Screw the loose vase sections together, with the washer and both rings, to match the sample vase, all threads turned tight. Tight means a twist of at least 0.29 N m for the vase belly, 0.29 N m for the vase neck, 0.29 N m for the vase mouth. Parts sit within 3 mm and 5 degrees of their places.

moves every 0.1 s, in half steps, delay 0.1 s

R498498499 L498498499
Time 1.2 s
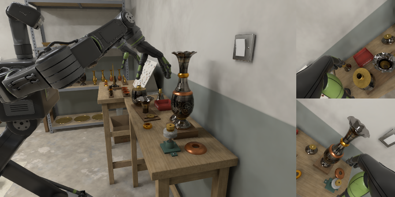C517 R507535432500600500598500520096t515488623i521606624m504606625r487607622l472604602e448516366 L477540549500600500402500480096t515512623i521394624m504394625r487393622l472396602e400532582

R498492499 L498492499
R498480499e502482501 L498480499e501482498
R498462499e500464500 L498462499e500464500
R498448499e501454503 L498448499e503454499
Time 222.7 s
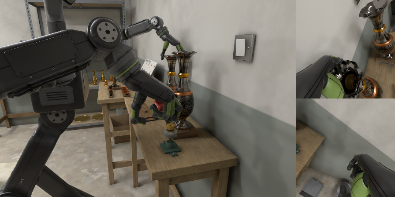C517 R506549348500600500600500505027t517518606i516576608m506544574r490540566l479539559e422521304 L537525515500600500418500558096t515513621i522389622m504402626r487401621l472401605e451498555

L499516506502594501500
L499516506502562501500t499497501i499518506
L499516506501524503500
hold
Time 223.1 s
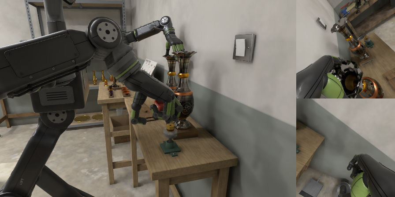C517 R506549348500600500600500505027t517518606i516576608m506544574r490540566l479539559e422521304 L537525514501600500467501594096t515514621i522389622m504402626r487401621l472401605e463502547

hold
L500500509500500500500t500497501i499510504
L500498513502500501500t500499500i500501500
L500496513t500502499i500498499m500498500r500498500l500498499
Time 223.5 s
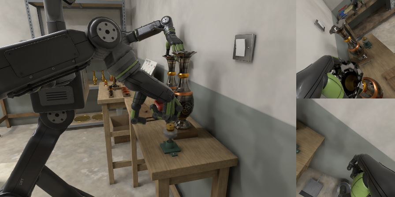C517 R506549348500600500600500505027t517518606i516576608m506544574r490540566l479539559e423521304 L537525515501600499468501595096t515516621i522389622m504402626r487401621l472401605e463501546

L499488511502492501500t500503498i500494497m500495500r500495500l500497498
L497488507502454501500t500506497i500494496m500487497r500488498l500491494
L496494505502414501500t501508495i500491494m500485494r500485495l501491494
L494498504500398500500t500503499i499494495l500491494e431484545
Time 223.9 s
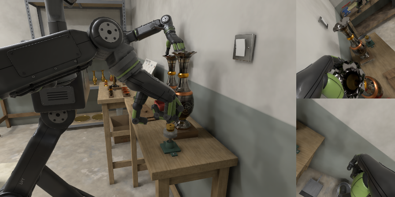C517 R507549348500600500600500505027t517518606i516576608m506544574r490540566l479539559e422521304 L538523517500600500456500590096t515520619i522385620m504397626r487395621l472397603e461501548

L495496502500398500500t500499500i499495494l500494496
L497498501500400500500t501497502
L498500499501400498500i500499498e476462500
L499498497501398498500i500504502
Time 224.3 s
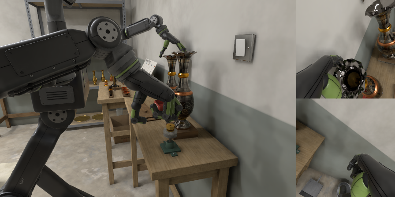C517 R506549349500600500600500505027t517518606i516576608m506544574r490540566l479539559e422521304 L537523517499600500406499535096t516522618i521381616m504385620r487384616l472387596e449496555

L499496497500396500500t499500500i500505504
L498496499500392500500i500505503
L498498499502390501500e547452445
L500498500502390501500
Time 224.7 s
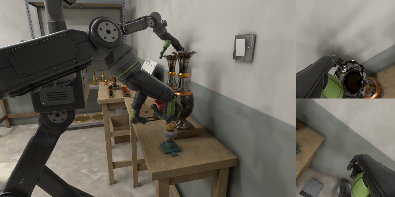C517 R506549348500600500600500505027t517518606i516576608m506544574r490540566l479539559e423521304 L538523517500600500408500460096t516522618i521384618m504385620r487384616l472387596e452487550

L499498502502388501500e564468424
L497500501501388503500e564472413
L497500501501390503500t500499500e557464399
L497498501500414500500e543474416
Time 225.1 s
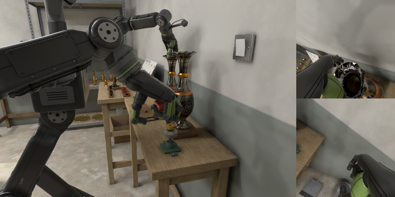C517 R506549348500600500600500505027t517518606i516576608m506544574r490540566l479539559e422521304 L538523517500600500467500406096t515522618i521385619m504385620r487384616l472387596e464480534

L497496501500456500500t500498500
L495498502
hold
hold
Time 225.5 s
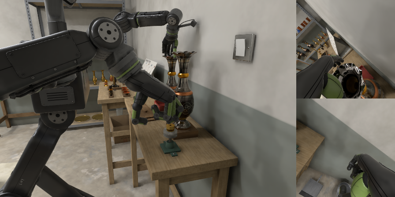C517 R507549348500600500600500505027t517518606i516576608m506544574r490540566l479539559e423522303 L538523517500600500506500400096t515521618i521385619m504385620r487384616l472387596e469476524

hold
Lt500501500i500502502m500502502r500503502l500502502
Li500511506m500512505r500513505l500510507
L496500498i500512506l500510507
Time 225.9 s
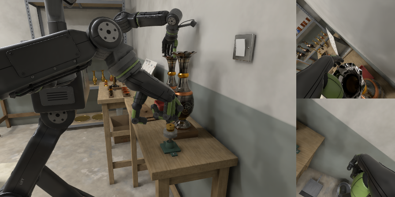C517 R507549348500600500600500505027t517518606i516576608m506544574r490540566l479539559e423522304 L538523517500600500506500400096t515521618i521385619m504385621r487384617l472387596e470476523

L495500498i500514505m500512503r500512503l500511507
L493502497501500498500i500511502m500507501r500508501l501508504
L495502498i500497499m500506500r500506500l500503502
L496508500t500498501i500501501m499500500r500506500l500504502
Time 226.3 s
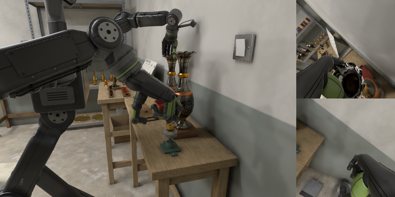C517 R507549348500600500600500505027t517518606i516576608m506544574r490540566l479539559e423522304 L537524516500600500506500400096t515522618i521399625m504399625r487399621l472400605e469476524

L497512501499528502500t500492503i500504501m500501500
L499512502499568502500t500487505i499512503m500501501
L497510503498590499500t499485504i499514503m500503500
L495508502498596499500t499488503i499514503
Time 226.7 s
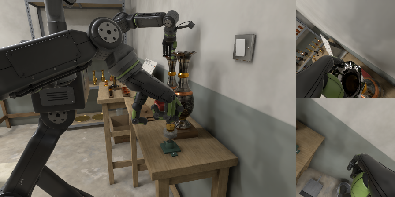C517 R507549348500600500600500505027t517518606i516576608m506544574r490540566l479539559e423522304 L538525516500600500483500401096t516519619i521395624m504401625r487405621l472404607e466477529

L495510502500598500500t498490502
L497512503500598500500t498494501i500516504
L497512503499598502500
L498512504499596502500
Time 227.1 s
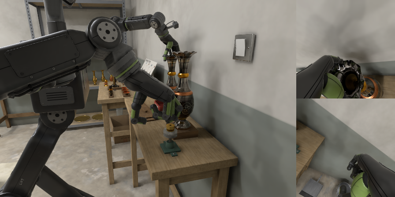C517 R506549348500600500600500505027t517518606i516576608m506544574r490540566l479539559e423522304 L537525515500600500423500437096t516513621i521393623m504404625r487405621l472404607e454481544

L498514505500596500500
L496514505500598500500
L495512506499596502500
L497514507499596502500
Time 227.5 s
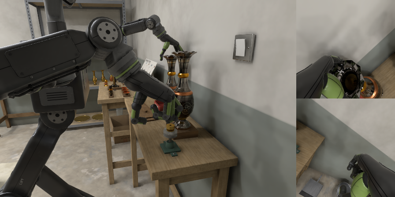C517 R506549348500600500600500505027t517518606i516576608m506544574r490540566l479539559e423522304 L537525515500600501400500503096t515514620i522393623m504404625r487405621l472404607e448491554

L499514506499596502500
L499516506499598502500t499496501i499518504
L498516505499598502500
L498516505502596501500
